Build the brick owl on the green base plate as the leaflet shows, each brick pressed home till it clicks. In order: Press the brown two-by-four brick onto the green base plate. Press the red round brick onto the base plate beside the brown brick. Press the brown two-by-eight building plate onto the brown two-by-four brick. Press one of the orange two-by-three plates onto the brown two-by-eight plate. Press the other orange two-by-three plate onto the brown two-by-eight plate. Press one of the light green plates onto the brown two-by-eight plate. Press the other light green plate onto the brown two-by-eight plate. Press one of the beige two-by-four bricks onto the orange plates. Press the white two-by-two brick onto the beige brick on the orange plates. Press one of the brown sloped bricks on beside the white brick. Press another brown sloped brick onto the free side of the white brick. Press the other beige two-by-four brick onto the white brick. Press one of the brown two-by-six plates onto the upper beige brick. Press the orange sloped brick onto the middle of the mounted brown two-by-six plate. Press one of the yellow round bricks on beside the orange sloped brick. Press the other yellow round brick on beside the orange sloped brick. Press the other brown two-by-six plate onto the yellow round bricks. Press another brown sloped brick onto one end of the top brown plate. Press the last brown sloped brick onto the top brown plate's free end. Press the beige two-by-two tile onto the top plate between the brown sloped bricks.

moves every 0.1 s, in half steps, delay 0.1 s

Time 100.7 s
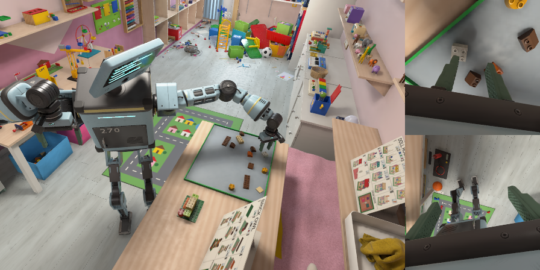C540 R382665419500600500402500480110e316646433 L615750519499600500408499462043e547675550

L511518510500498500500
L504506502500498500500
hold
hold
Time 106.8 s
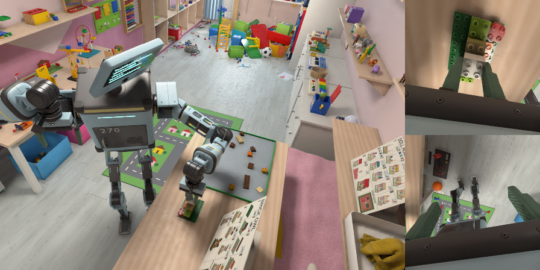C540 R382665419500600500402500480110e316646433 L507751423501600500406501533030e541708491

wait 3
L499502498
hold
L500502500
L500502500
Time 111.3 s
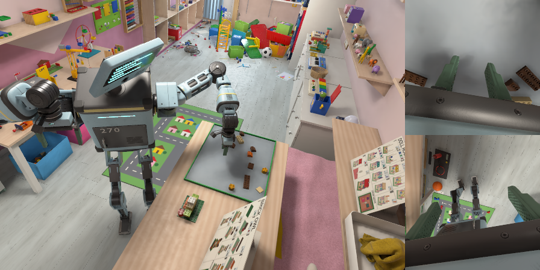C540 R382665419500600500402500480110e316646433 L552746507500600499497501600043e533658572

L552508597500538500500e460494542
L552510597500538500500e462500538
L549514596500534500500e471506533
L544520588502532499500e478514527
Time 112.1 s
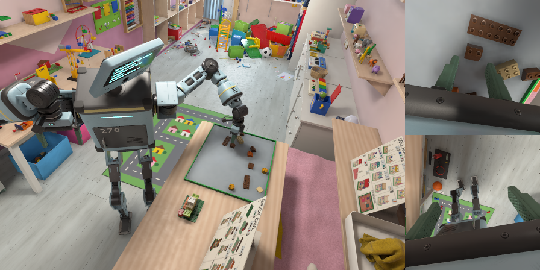C540 R382665419500600500402500480110e316646433 L570754539500600499538501592043e521660585

hold
L500500500
L500504500
L499518498
L499534498500502500500
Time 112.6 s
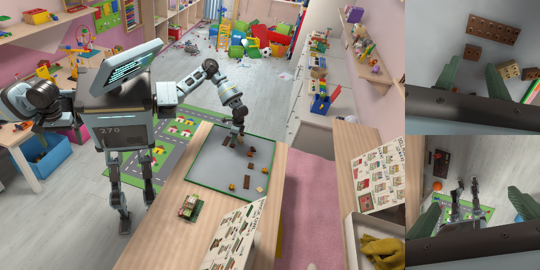C540 R382665419500600500402500480110e316646433 L570754539500600500539500592043e521660585

L499542498
L500542500
L500534500
L500526500
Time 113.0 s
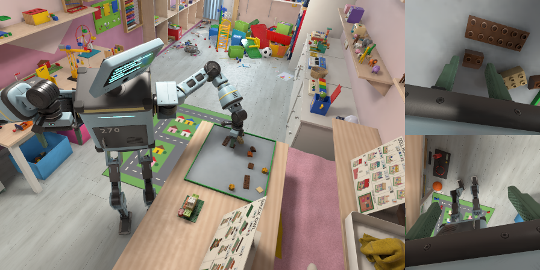C540 R382665419500600500402500480110e316646433 L569763539500600500540500592043e525663583

L500516500
L500508500
hold
hold
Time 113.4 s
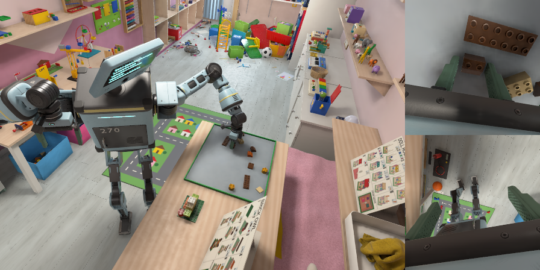C540 R382665419500600500402500480110e316646433 L570766539500600500540500592043e526664582

L500500500500500500460
L500500500500500500460
L500500500500500500460
hold
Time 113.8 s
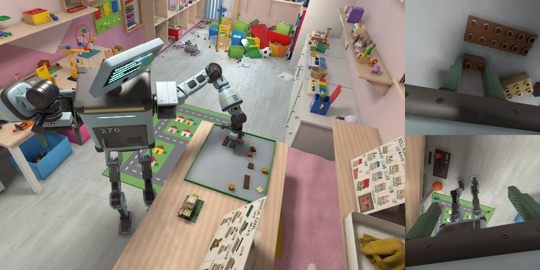C540 R382665419500600500402500480110e316646433 L570767539500600500540500592031e526664582

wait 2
L500476500
L499452498500498500500
L493440488500492500500
L484440472500484500500
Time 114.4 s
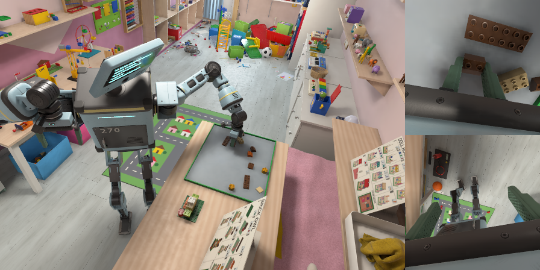C540 R382665419500600500402500480110e316646433 L570761539500600500539500592031e524662583

L470452445500474500500e499482494
L458466420500468500500e512488481
L453478407500466500500e526492469
L450484406501462502500e533498465
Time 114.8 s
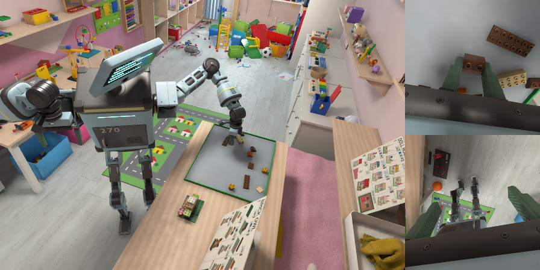C540 R382665419500600500402500480110e316646433 L564751528501600500522500597031e523657582

L452488410500462500500
L453490412500462500500
L453488412500462500500
L454488413500460500500
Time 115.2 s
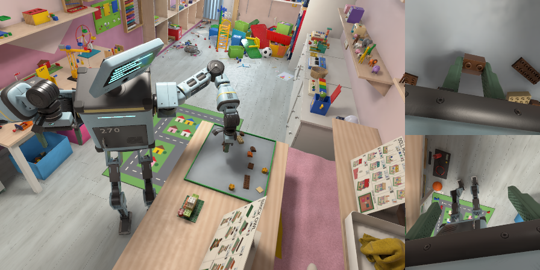C540 R382665419500600500402500480110e316646433 L553748509501600500495500600031e531658573

L456490417500460500500
L457490419498462501500
L457488419500462500500e542546445
L457488419500462500500
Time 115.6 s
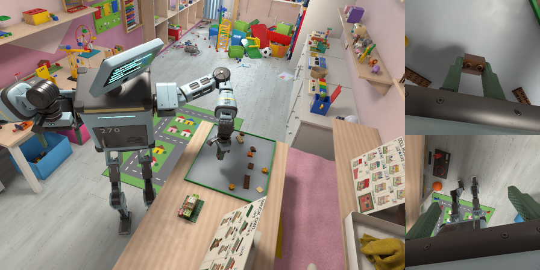C540 R382665419500600500402500480110e316646433 L543745490500600500467500594031e540663562

L456490417500462500500
L458490416500462500500
L455490415500460500500
L455490415499460498500
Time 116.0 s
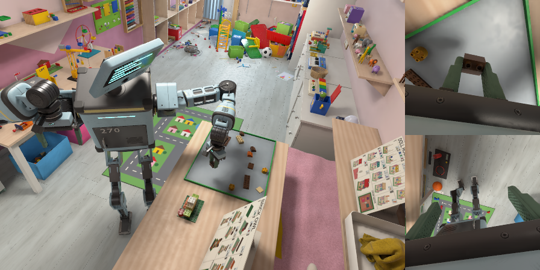C540 R382665419500600500402500480110e316646433 L533742472500600500442500581031e548675547

L454490413499462498500
L452492410500462500500
L452492405500462500500e494566383
L452496405499464498500
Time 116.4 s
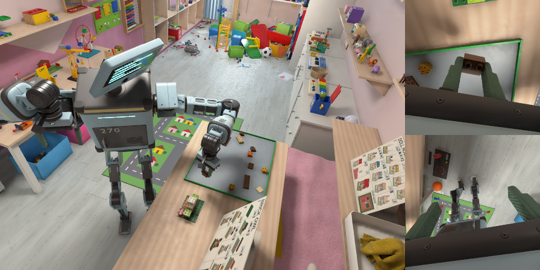C540 R382665419500600500402500480110e316646433 L523740454500600500421500561031e552692525

L450502406499466498500
L453510416500470500500
L468520442500478500500
L485528470499486498500
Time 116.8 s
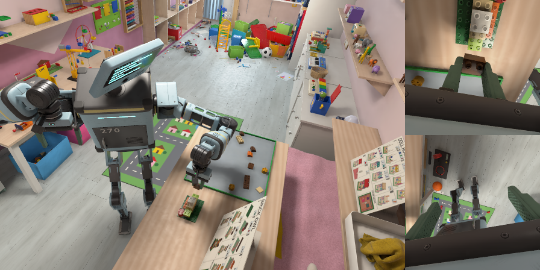C540 R382665419500600500402500480110e316646433 L512740434500600501408500539031e546702501

L494520490
hold
hold
hold
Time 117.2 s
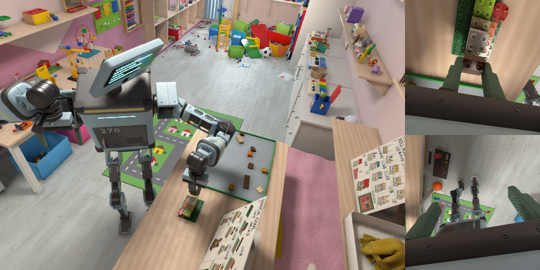C540 R382665419500600500402500480110e316646433 L510744430501600500406501533031e544705497

L502512503498500501500
L501524506497500502500
L501526506
L500522500498500501500
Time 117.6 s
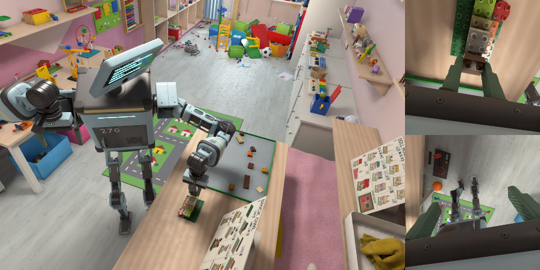C540 R382665419500600500402500480110e316646433 L510747431500600499406500533031e545705499

L499518498
L498512497
L499508498
hold
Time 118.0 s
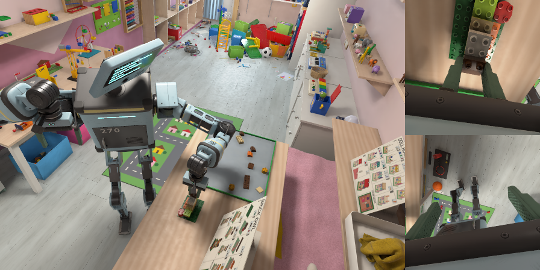C540 R382665419500600500402500480110e316646433 L510751430499600498406500533031e545707500

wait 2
L502502499
L501502497
hold
L500502500
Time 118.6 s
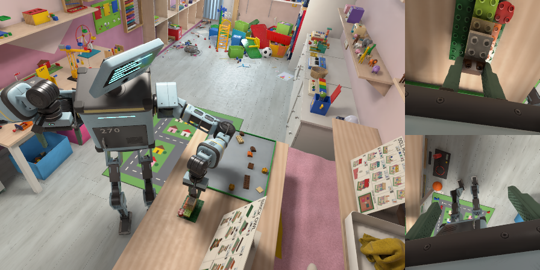C540 R382665419500600500402500480110e316646433 L510751430499600498406500533031e545707500

L500506500
L500508500
L500508500
L500510500
